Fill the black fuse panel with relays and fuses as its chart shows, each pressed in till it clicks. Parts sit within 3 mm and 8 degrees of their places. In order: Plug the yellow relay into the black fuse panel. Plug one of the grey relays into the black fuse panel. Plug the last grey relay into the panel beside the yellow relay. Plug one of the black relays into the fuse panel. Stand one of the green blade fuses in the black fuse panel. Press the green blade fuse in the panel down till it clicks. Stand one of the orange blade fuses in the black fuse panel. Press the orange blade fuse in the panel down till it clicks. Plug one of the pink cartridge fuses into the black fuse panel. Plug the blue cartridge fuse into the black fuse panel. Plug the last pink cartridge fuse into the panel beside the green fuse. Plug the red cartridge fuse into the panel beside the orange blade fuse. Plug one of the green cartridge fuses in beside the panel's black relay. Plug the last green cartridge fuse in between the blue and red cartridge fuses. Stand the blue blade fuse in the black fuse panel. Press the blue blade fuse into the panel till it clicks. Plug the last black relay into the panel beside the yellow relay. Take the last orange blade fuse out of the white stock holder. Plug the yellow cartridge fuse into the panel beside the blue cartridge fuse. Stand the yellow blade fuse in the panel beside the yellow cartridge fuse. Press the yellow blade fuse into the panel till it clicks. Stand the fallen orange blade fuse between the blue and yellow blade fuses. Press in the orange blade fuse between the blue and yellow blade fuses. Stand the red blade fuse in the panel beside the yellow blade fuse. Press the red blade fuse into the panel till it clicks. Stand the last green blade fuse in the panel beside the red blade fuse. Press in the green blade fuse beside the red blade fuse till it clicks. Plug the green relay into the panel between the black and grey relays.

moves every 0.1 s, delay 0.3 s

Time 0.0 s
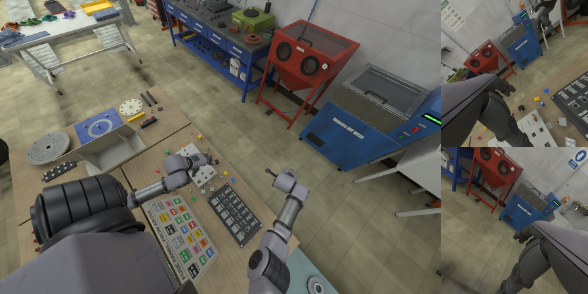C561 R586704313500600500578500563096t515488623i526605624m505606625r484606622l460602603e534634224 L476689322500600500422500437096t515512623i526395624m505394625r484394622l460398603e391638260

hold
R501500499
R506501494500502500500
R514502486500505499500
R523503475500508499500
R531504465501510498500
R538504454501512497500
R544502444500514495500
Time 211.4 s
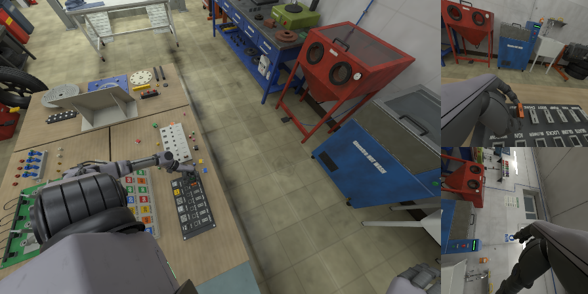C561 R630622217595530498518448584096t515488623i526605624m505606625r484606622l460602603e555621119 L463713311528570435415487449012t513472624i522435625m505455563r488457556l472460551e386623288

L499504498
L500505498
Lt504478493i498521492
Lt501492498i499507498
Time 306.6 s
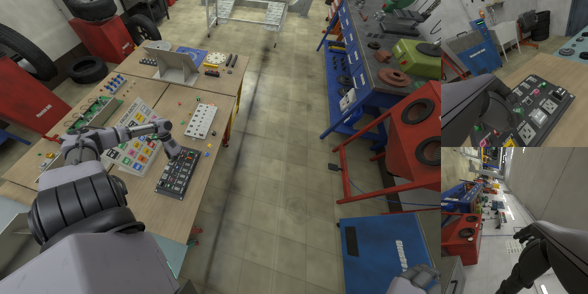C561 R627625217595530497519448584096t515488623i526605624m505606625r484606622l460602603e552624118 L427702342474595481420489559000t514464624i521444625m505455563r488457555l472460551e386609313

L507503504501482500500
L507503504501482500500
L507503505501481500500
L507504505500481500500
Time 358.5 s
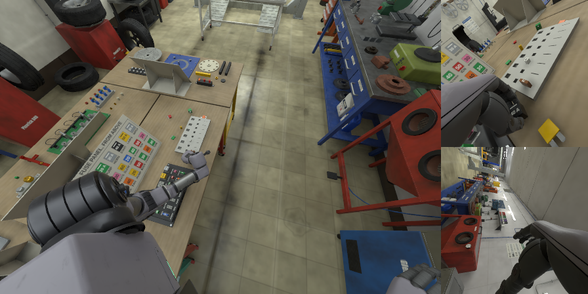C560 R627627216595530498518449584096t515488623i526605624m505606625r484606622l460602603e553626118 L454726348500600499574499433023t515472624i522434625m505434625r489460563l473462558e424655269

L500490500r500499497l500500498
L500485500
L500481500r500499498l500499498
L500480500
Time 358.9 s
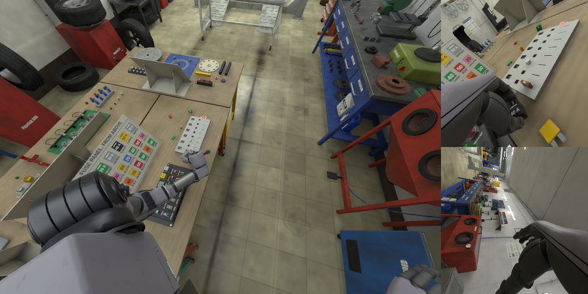C560 R627627216595530498518448584096t515488623i526605624m505606625r484606622l460602603e553626117 L454724348500600499575499433022t515472624i522434625m505434625r489460560l473462555e423655268

L500483501
L500490500r500499499l500499498
hold
hold
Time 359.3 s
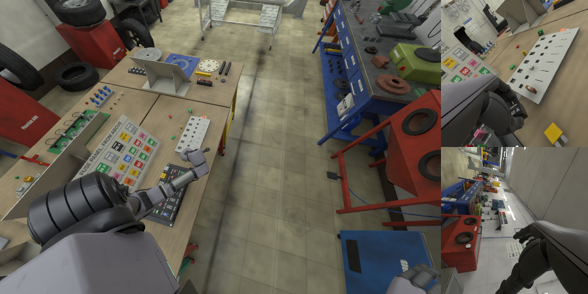C560 R627627216595530498518448584096t515488623i526605624m505606625r484606622l460602603e553626117 L454716348500600500575500433022t515471624i522434625m505434625r488459557l473462553e421655269

hold
L490495494501497501500
L478488487502494500500
L466483478502491500500
L460480473502489500500
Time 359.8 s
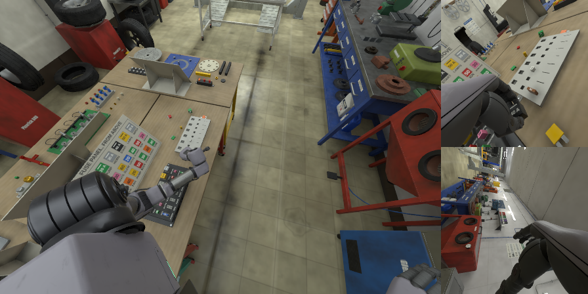C560 R627627216595530498518449584096t515488623i526605624m505606625r484606622l460602603e553626118 L454714348500600499575499433022t515471624i522434625m505434625r488458556l472461551e420655269

L458482467501488500500
L459485464501488501500
L460488461500488501500
L461491459500488500500
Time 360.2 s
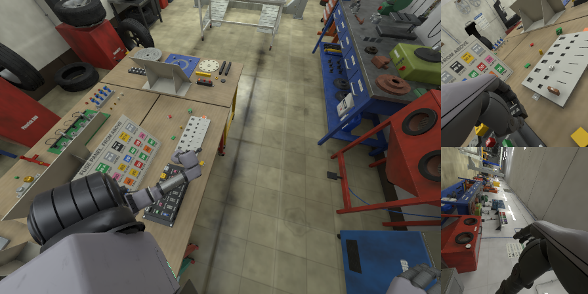C560 R627627216595530498518448584096t515488623i526605624m505606625r484606622l460602603e553625117 L441708340500600503582502443022t515471624i522434625m505434625r488458556l472461551e406650264

L460495459500488500500
L462501460499488500500
L468511468499490500500
L474520476499491500500
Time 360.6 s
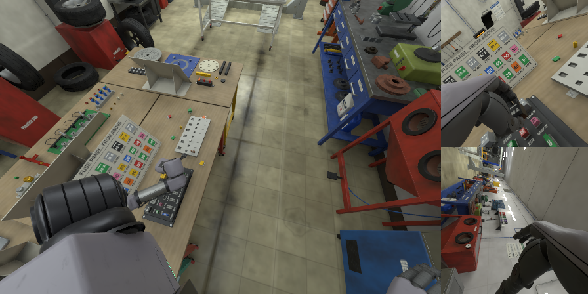C560 R627627216595530498518448584096t515488623i526605624m505606625r484606622l460602603e553625117 L424703324499600504591502458022t515471624i522434625m505434625r488458556l472461551e388640257

L486522487
L496519496
L500516500500500500500
L500512501
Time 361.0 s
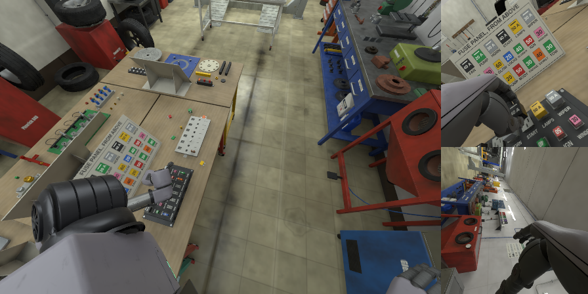C560 R627627216595530498518449584096t515488623i526605624m505606625r484606622l460602603e553626117 L411707310499600503596502472022t515471624i522434625m505434625r488458556l472461551e379631249

L500506500
hold
hold
hold
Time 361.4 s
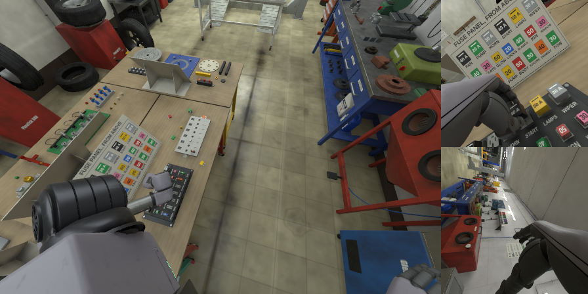C560 R627627216595530498518449584096t515488623i526605624m505606625r484606622l460602603e553626118 L410713309499600503596502473022t515471624i522434625m505434625r488458556l472461551e382634247

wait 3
L502500499501499500500
L503501497502499500500
hold
hold
L500502500
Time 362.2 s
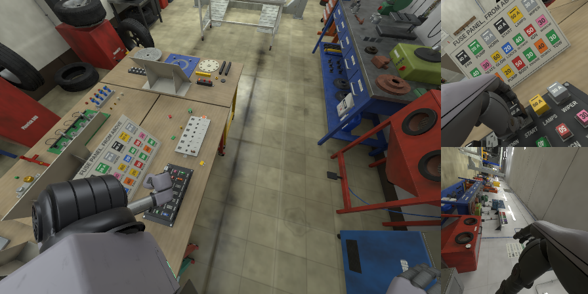C560 R627627216595530498518448584096t515488623i526605624m505606625r484606622l460602603e553626118 L410714309499600503596502474022t515471624i522434625m505434625r488458556l472461551e383634246

L500505500
L500506500
L500504500
L500503500
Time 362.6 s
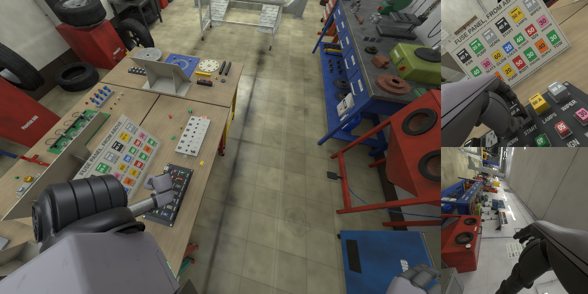C560 R627627216595530498518448584096t515488623i526605624m505606625r484606622l460602603e553626118 L410714308499600505597503474022t515471624i522434625m505434625r488458556l472461551e384635245

L500503500
hold
hold
hold
